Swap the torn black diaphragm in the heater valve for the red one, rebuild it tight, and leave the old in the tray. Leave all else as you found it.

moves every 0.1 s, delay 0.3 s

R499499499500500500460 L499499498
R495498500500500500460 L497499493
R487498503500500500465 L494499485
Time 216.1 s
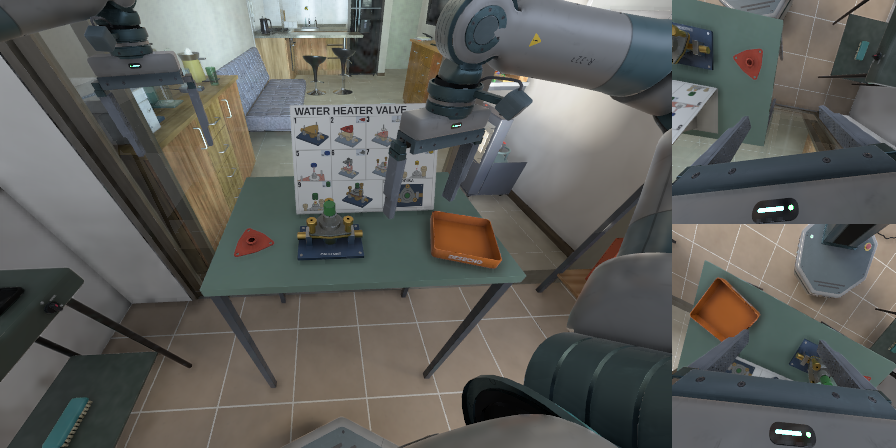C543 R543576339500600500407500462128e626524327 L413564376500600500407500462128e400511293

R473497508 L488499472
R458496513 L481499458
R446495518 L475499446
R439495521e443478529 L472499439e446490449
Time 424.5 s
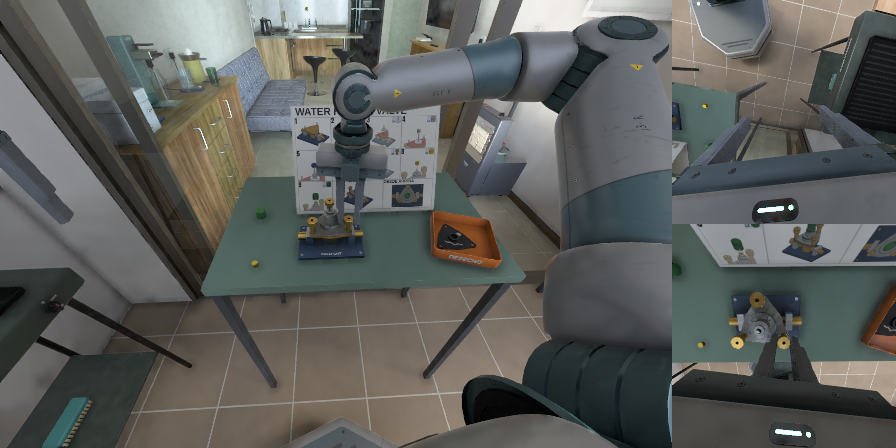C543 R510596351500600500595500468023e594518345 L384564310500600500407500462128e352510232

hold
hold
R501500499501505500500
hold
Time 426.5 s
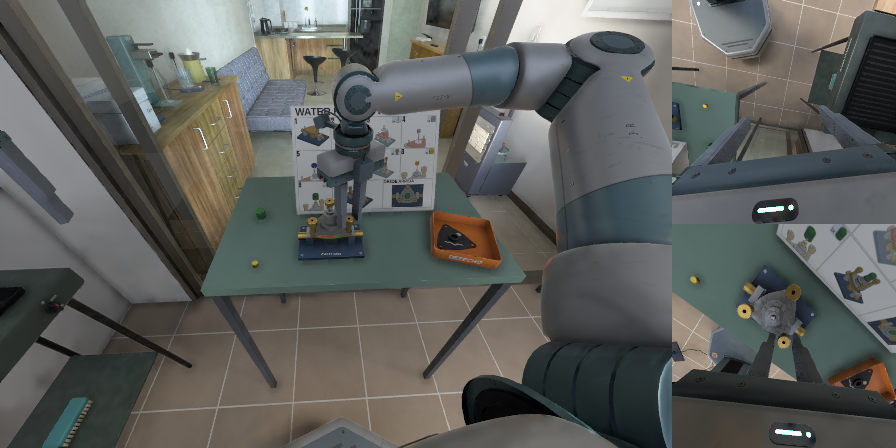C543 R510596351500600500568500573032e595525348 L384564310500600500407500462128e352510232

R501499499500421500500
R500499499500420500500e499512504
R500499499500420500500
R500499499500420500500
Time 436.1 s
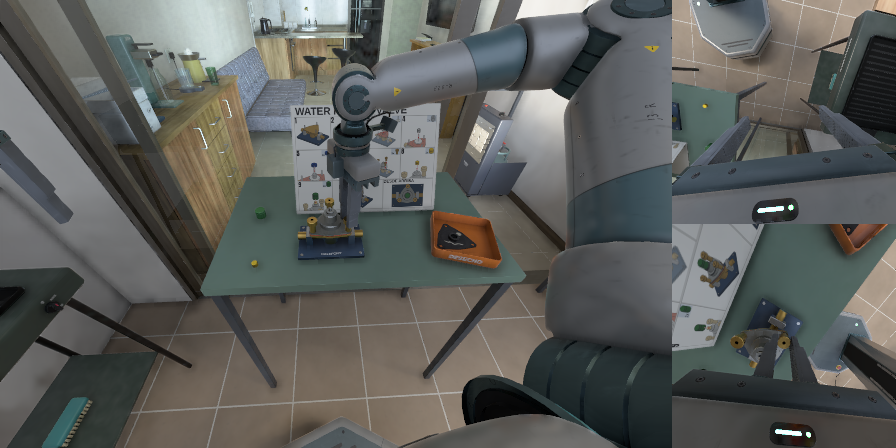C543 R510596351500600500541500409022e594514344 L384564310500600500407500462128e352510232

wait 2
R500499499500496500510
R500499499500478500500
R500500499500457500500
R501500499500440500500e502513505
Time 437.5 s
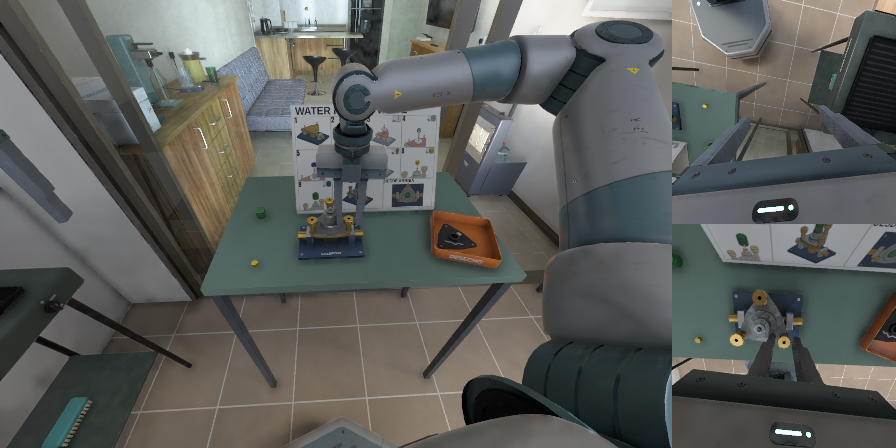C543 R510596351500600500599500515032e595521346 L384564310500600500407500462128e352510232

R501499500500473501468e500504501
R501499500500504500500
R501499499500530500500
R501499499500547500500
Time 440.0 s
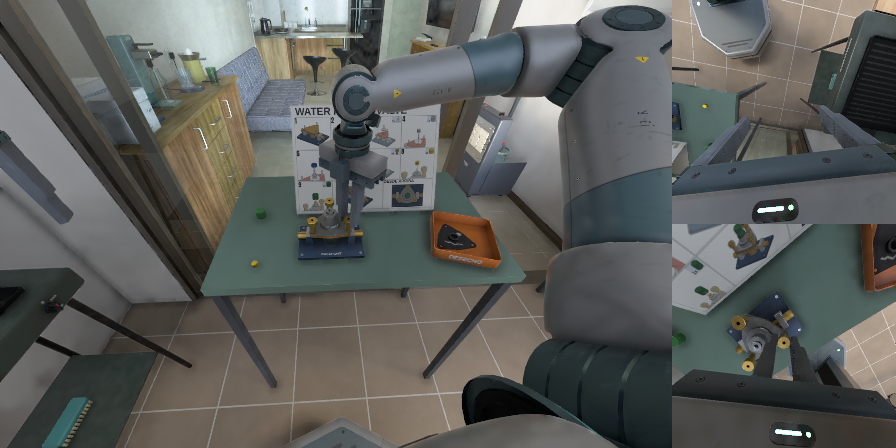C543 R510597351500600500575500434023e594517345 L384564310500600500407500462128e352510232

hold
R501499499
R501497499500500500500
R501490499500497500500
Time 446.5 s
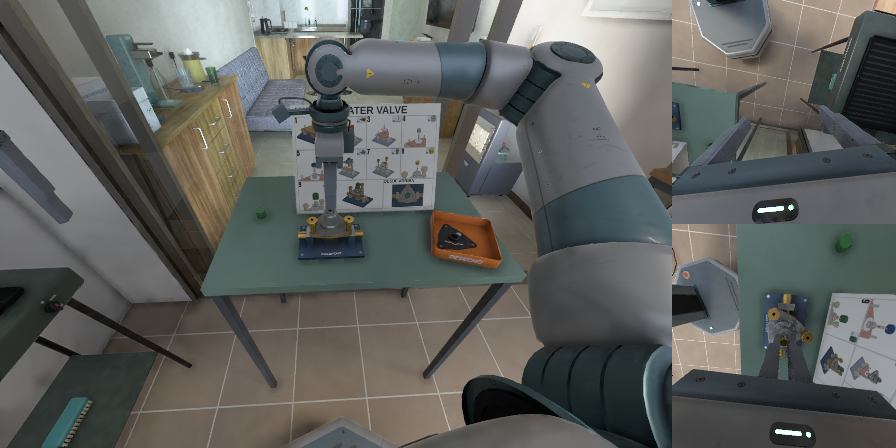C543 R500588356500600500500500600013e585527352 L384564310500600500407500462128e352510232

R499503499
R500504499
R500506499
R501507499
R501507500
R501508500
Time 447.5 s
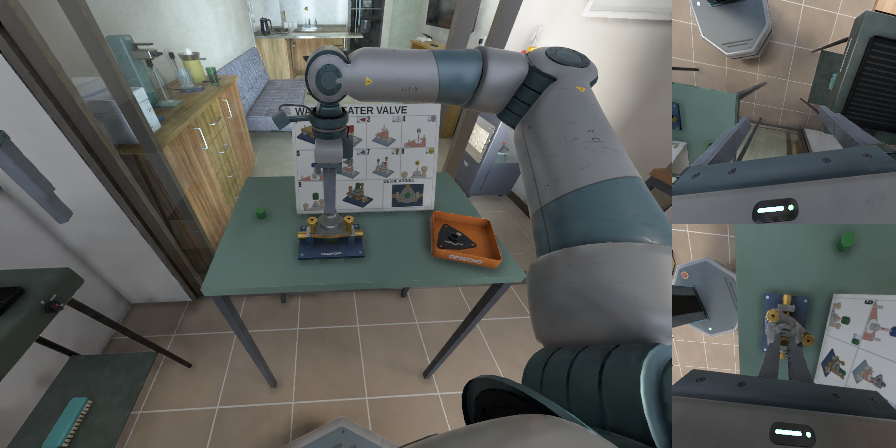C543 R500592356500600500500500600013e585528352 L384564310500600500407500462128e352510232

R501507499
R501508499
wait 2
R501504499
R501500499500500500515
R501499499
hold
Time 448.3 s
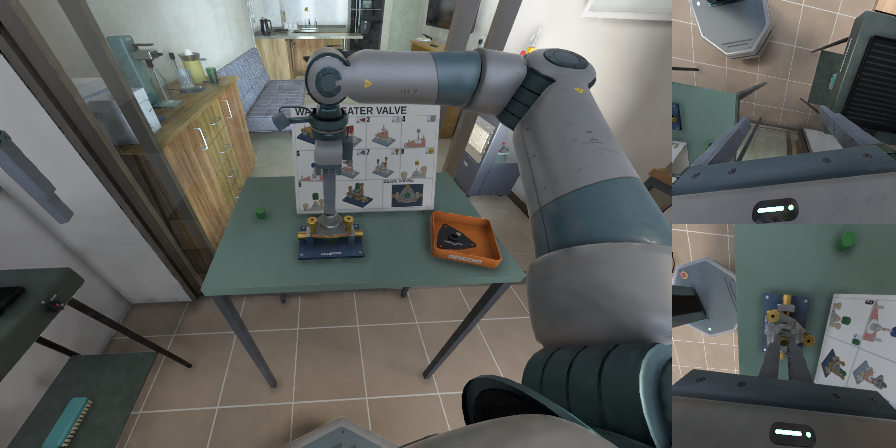C543 R499592357500600500500500600013e584529353 L384564310500600500407500462128e352510232

hold
R501496498
R501490499
R499484500
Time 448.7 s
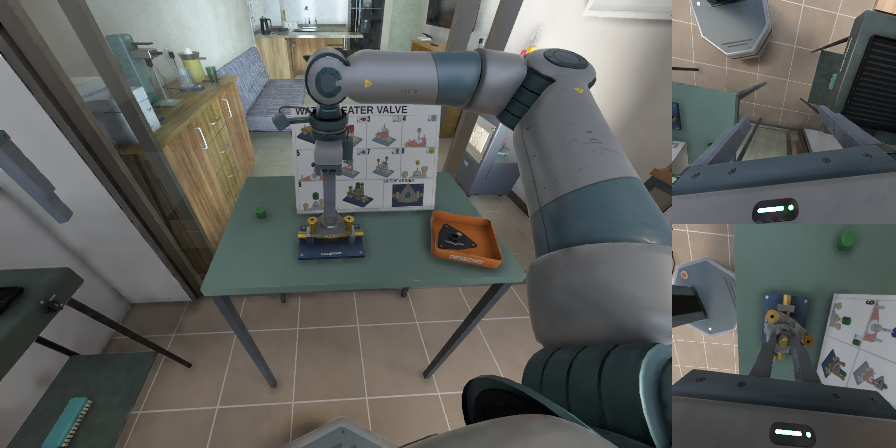C543 R500592356500600500500500600028e585529352 L384564310500600500407500462128e352510232

R493483504
R483487508500500500518
R469496515e465494506
R455504521
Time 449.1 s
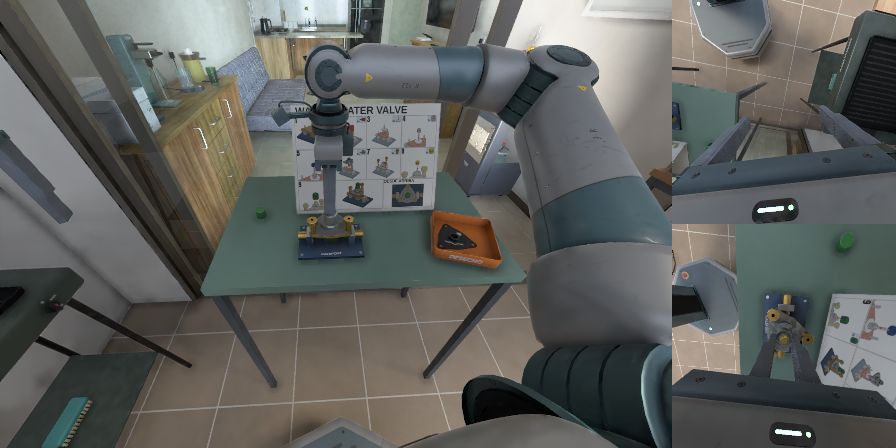C543 R499588356500600500500500600028e584527352 L384564310500600500407500462128e352510232

R446512527
R441517529
R440521530
R440523530
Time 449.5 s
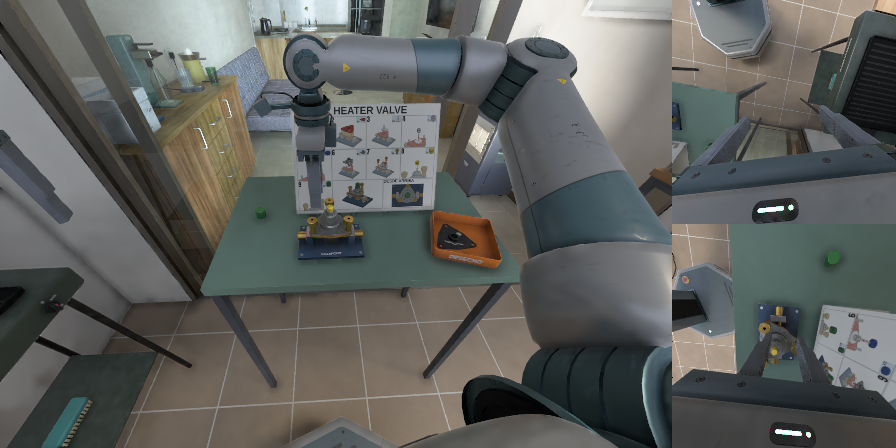C543 R487588362500600499500501600046e572526354 L384564310500600500407500462128e352510232

R440525530
R441526530
R444528528
R449528525
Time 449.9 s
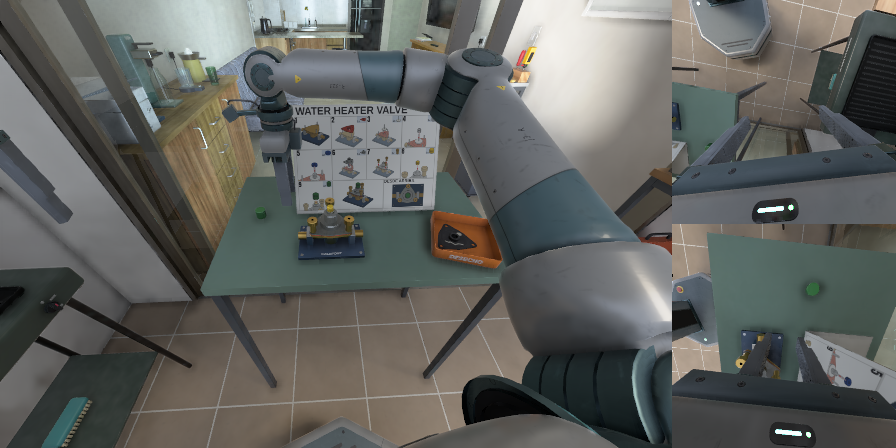C543 R469595372500600499500501600046e552530356 L384564310500600500407500462128e352510232

R460526520
R472523514
R485518509
R494514504
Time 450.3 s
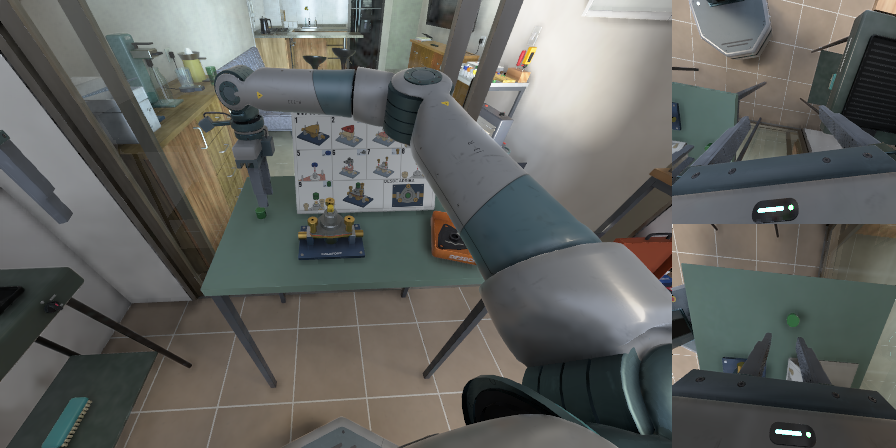C543 R452604380500600499500501600046e534537355 L384564309500600500407500462128e353510232

R498509502
R500506500
hold
hold
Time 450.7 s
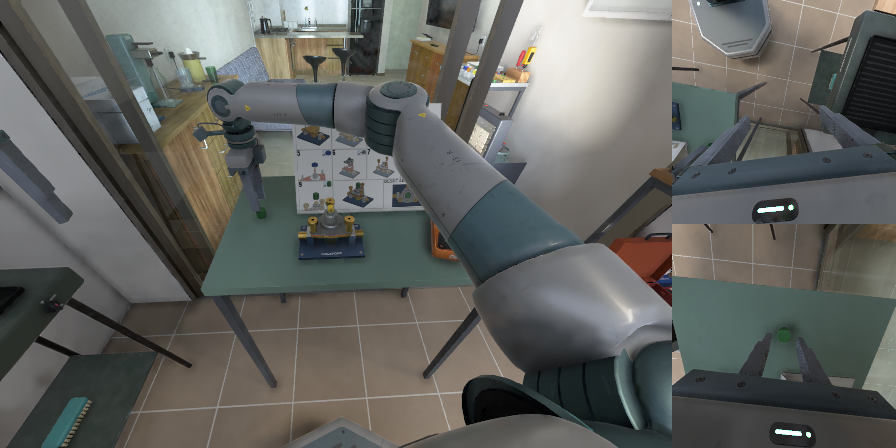C543 R448609382500600500500500600046e529540355 L384564309500600500407500462128e353510232

hold
hold
R501506499
R501513499
R501518498
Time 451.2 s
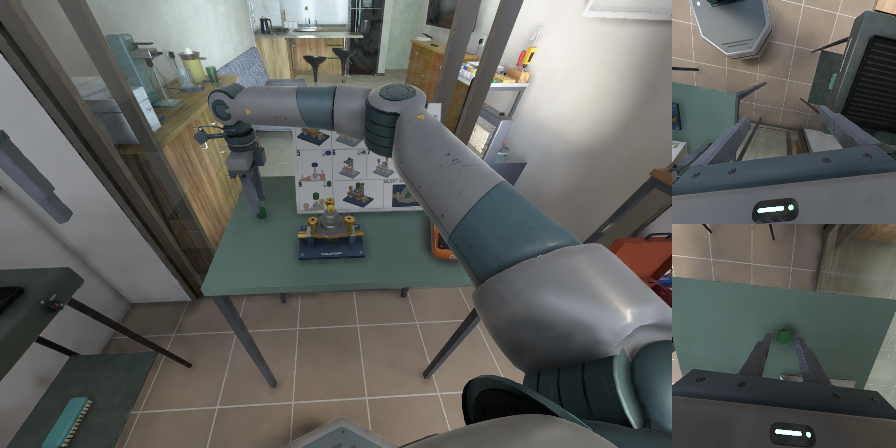C543 R448610382500600500500500600046e529541355 L384564309500600500407500462128e353510232

R501519499
R501516499
R501512499
R502508499
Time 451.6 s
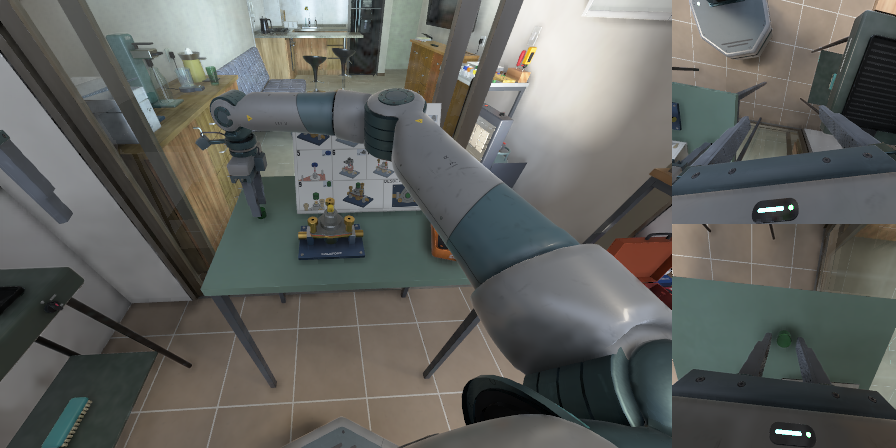C543 R448615382500600500500500600046e529543355 L384564309500600500407500462128e353510232

hold
hold
hold
R501499500500500500460
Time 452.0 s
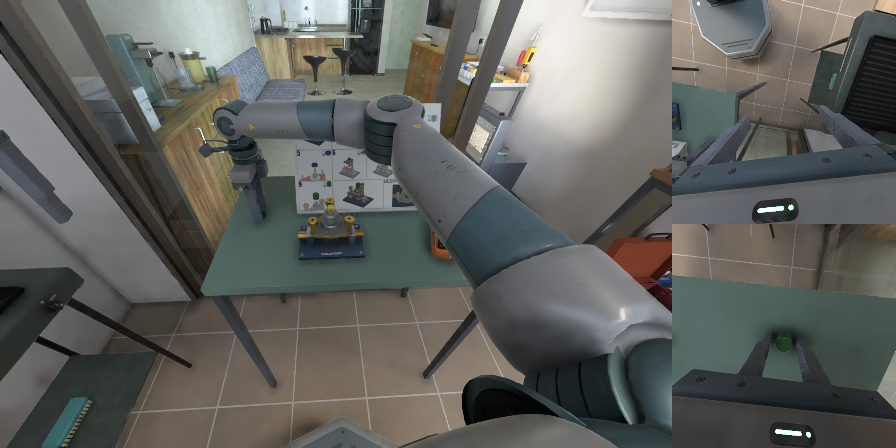C543 R448618382500600500500500600046e529545355 L384564309500600500407500462128e353510232

R501499500500500500460
R501499499500500500460
R501499499500499500490
R501499499500499500490
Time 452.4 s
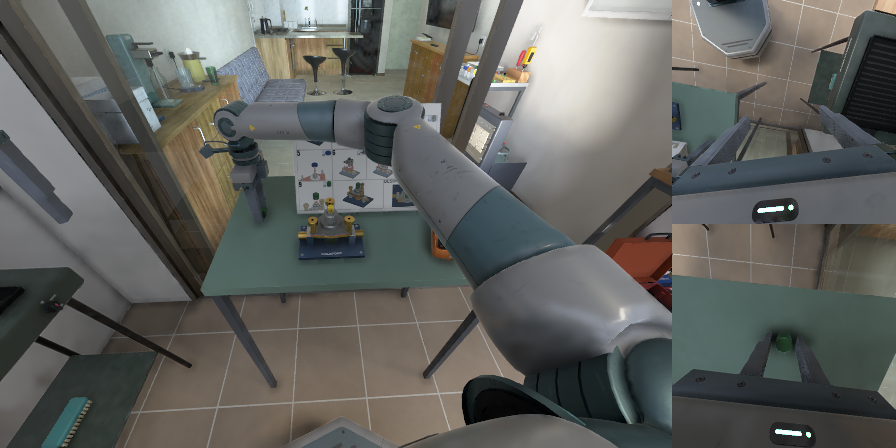C543 R448618382500600500500500600027e529545355 L384564309500600500407500462128e353510232

R501499499500500500490
hold
hold
hold
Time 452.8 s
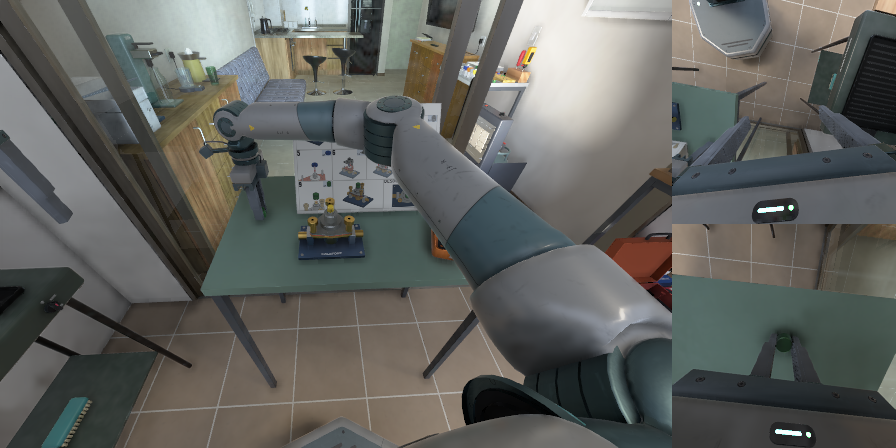C543 R448618382500600500499500600027e529545355 L384564309500600500407500462128e353510232

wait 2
R502491499
R505483497
R515471493
R527464487
R539460481e542473504
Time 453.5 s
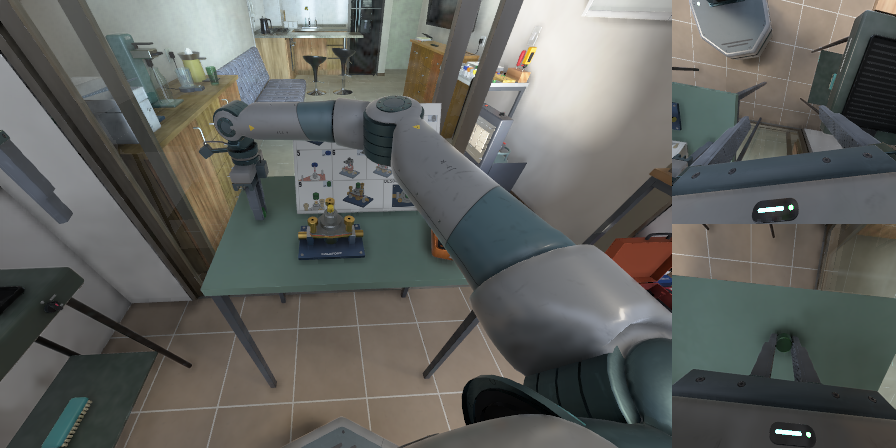C543 R448617382500600500500500600027e529544355 L384564309500600500407500462128e353510232

R548460476
R553462473
R556464471
R557466471
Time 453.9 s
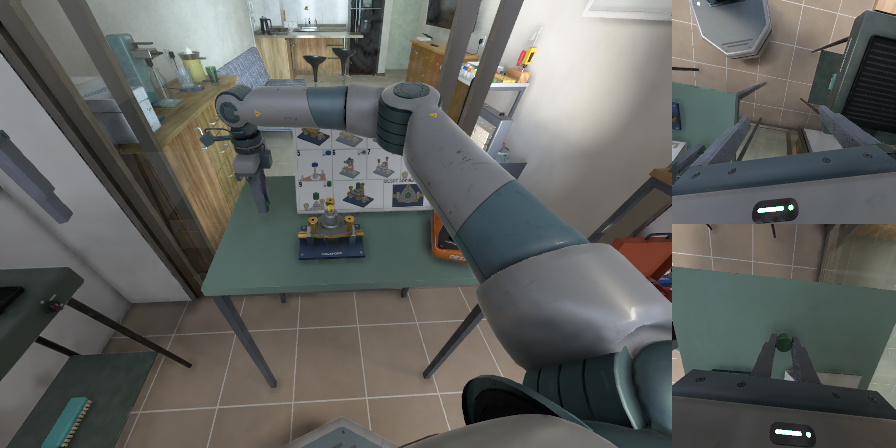C543 R456607378500600501500499600027e541536356 L384564309500600500407500462128e353510232

R558468471
R559470470
R560472470
R558476471e554487489
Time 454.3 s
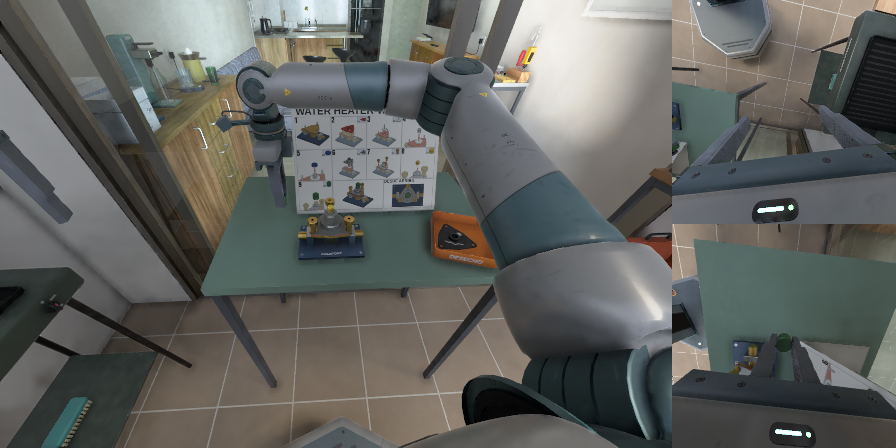C543 R472596370499600501500499600027e559530356 L384564309500600500407500462128e352510232

R553480473
R543488478
R532496483
R519503490
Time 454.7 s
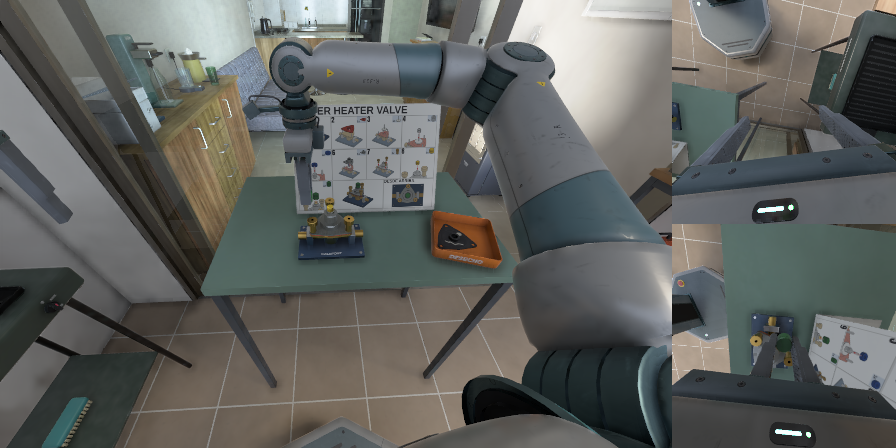C543 R490588361499600501500499600027e577525353 L384564310500600500407500462128e352510232

R510507495
R504507498
R501505499
hold
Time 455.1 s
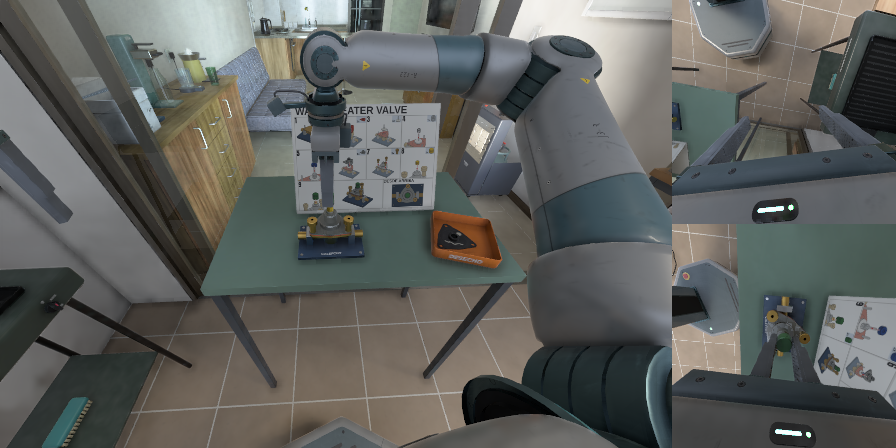C543 R499586356500600500500500600027e584525351 L384564310500600500407500462128e352510232

hold
R501500499
hold
hold
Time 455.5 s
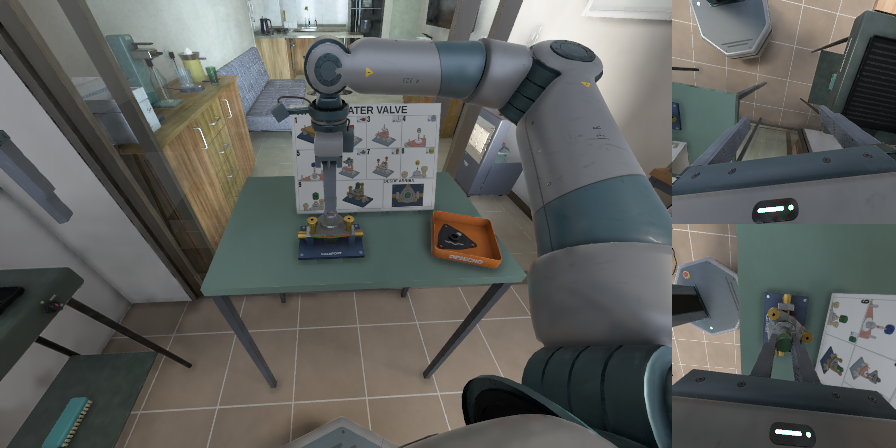C543 R500588356500600500500500600027e584526352 L384564310500600500407500462128e352510232

hold
R500500499
R500502499
R500504499
R501506499
R501507499
R501507499
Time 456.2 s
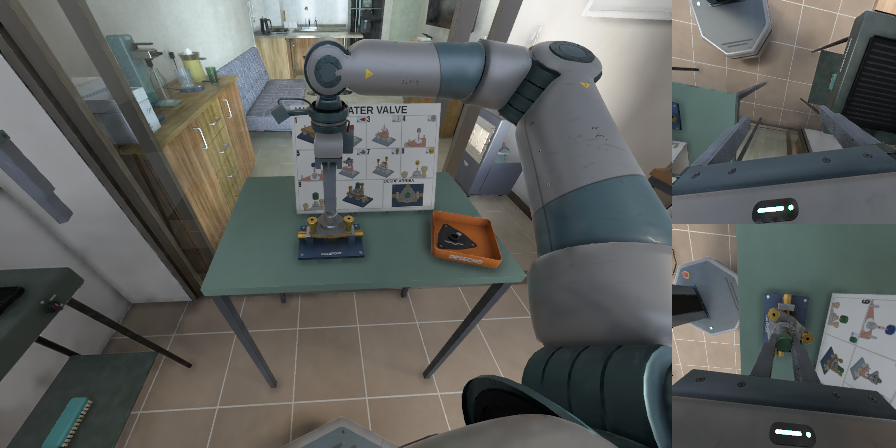C543 R500589356500600500500500600027e584527352 L384564310500600500407500462128e352510232

R501507499
R501506499
hold
hold
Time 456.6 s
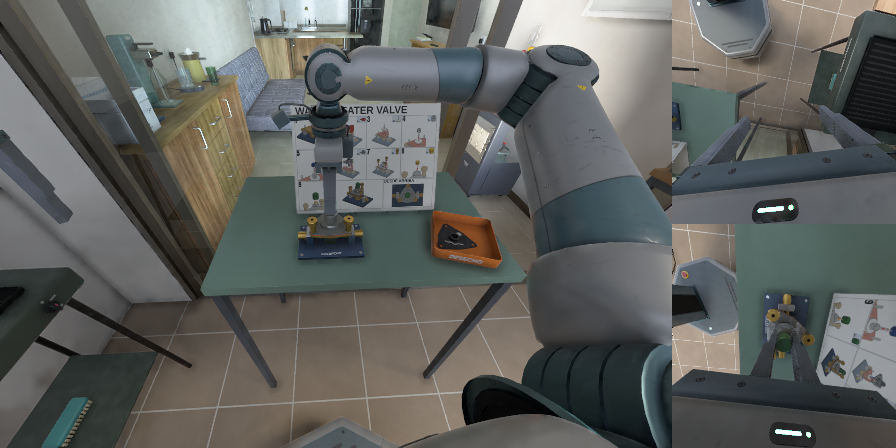C543 R500591356500600500500500600027e585528352 L384564310500600500407500462128e352510232

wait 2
R501503499
R501506499
R501509499
R501511499
hold
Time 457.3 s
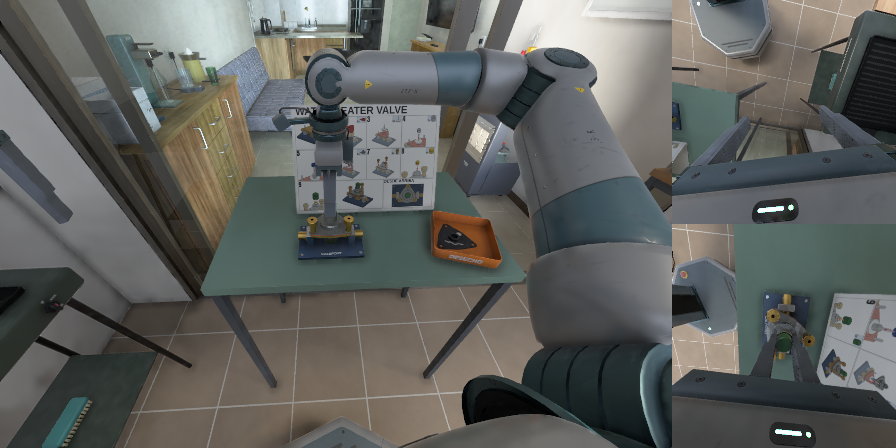C543 R500592356500600500500500600027e585528352 L384564310500600500407500462128e352510232

hold
hold
R501505499
R501501499
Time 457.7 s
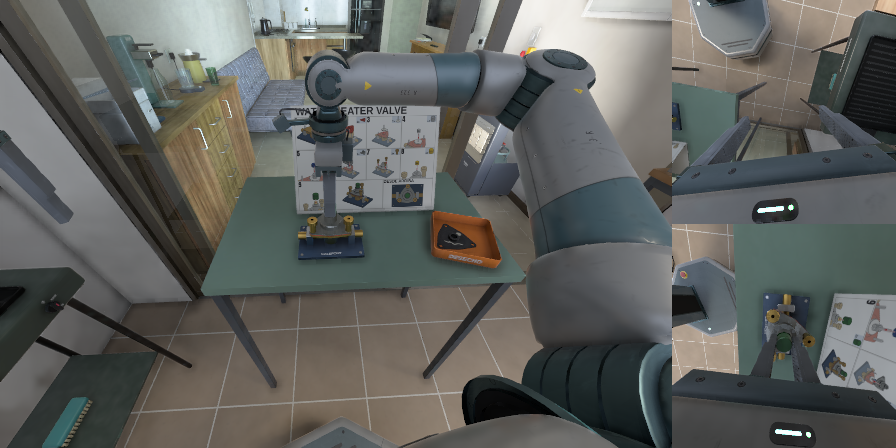C542 R499592357500600500500500600027e584529353 L384564310500600500407500462128e352510232

R501500499
R501500499500500500515
hold
R501499499
hold
R501497499
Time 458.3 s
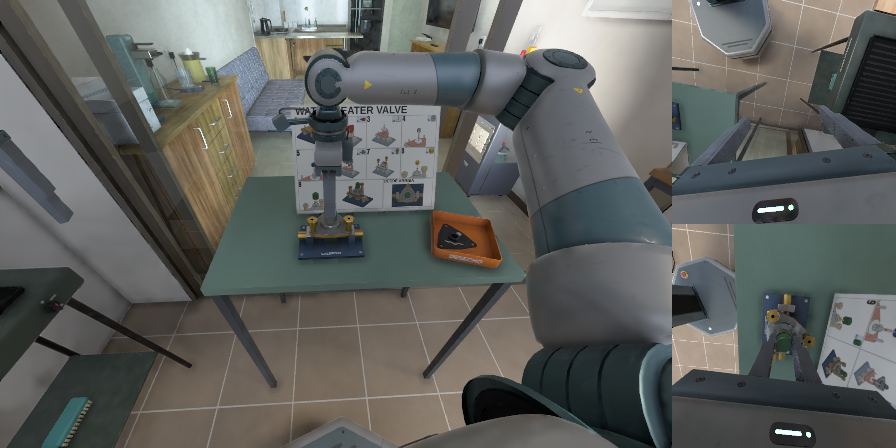C543 R500593356500600500500500600042e584529352 L384564310500600500407500462128e352510232

R501492499
R501484499
R502471500
R505460502500500500540e501481494
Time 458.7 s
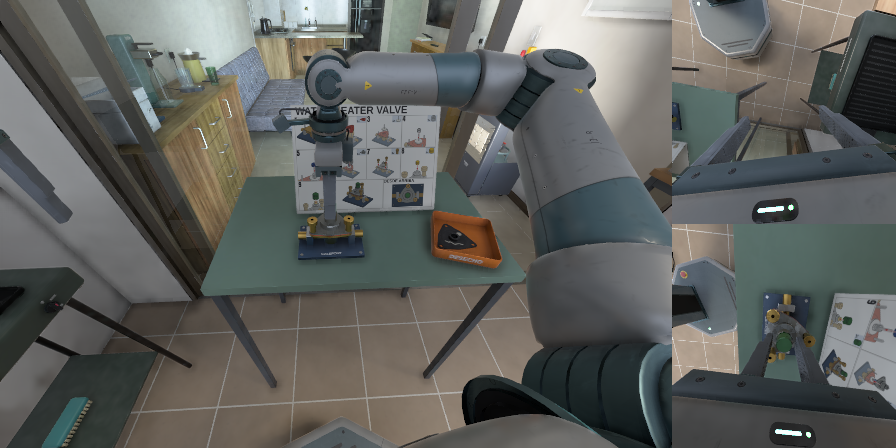C543 R500592356500600500500500600042e585529352 L384564310500600500407500462128e352510232

R515455507500500500540e509480491
R526455513500500500540e518483489
R535463517500500500540e525490488
R538471519500500500540
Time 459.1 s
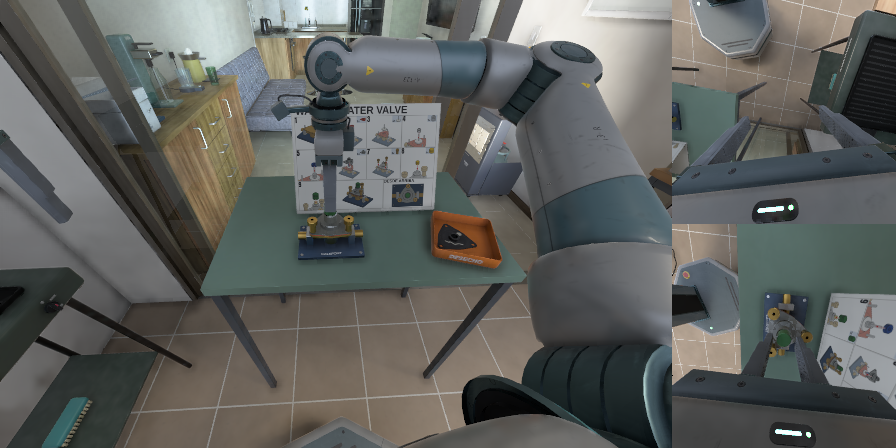C543 R500584357500600500500500600042e585524350 L384564310500600500407500462128e352510232

R533480516500500500540
R525486512500500500540
R515492507
hold
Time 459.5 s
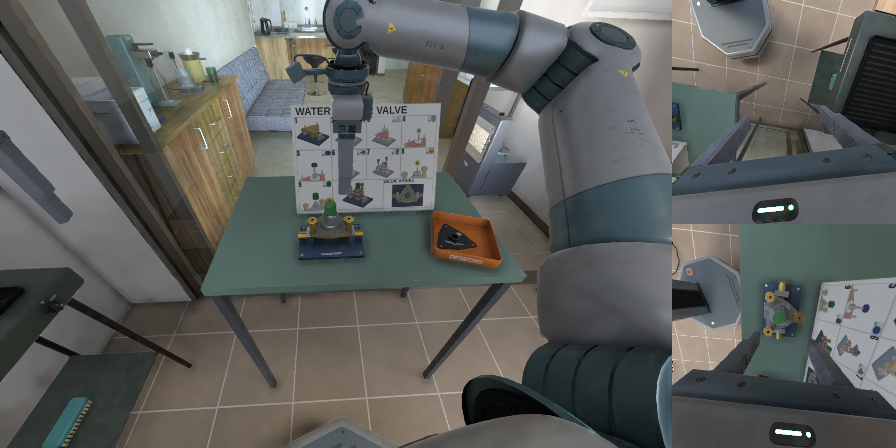C543 R510572362500600500500500600102e593521347 L384564310500600500407500462128e352510232

hold
hold
R501499499
hold
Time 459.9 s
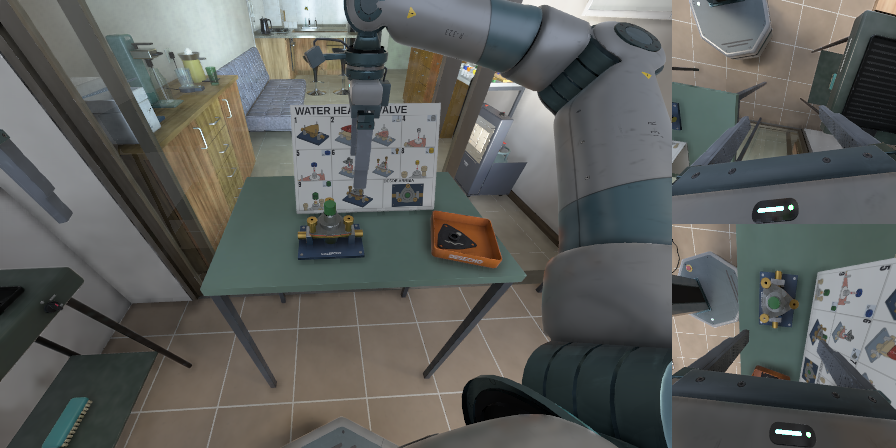C543 R515570364499600500500500600127e596521346 L384563310500600500407500462128e352510232

hold
hold
hold
hold
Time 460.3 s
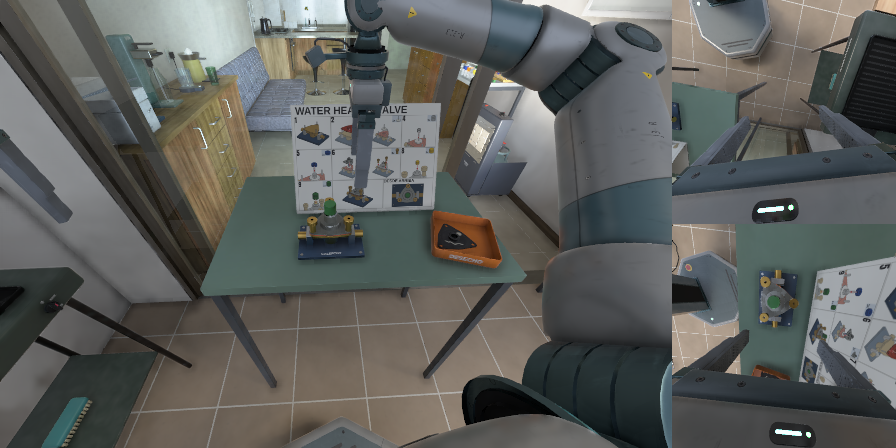C543 R515570364500600500500500600127e596521346 L384563310500600500407500462128e352510232

hold
hold
hold
hold
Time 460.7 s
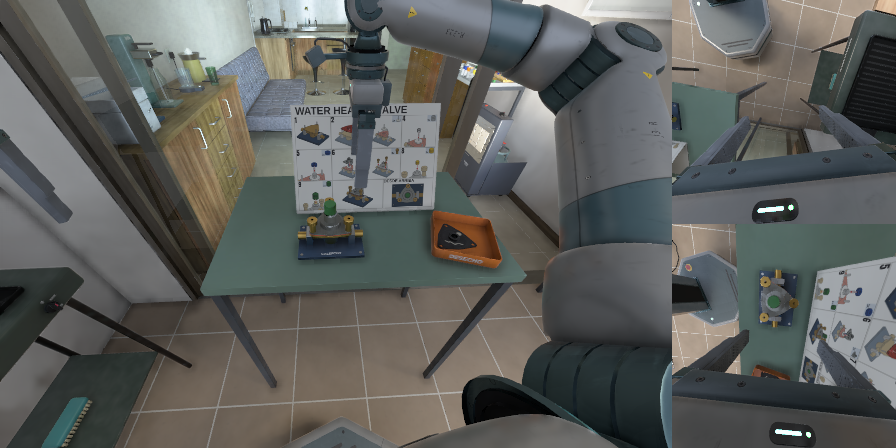C543 R515570364500600500500500600127e596521346 L384563310500600500407500462128e352510232

done
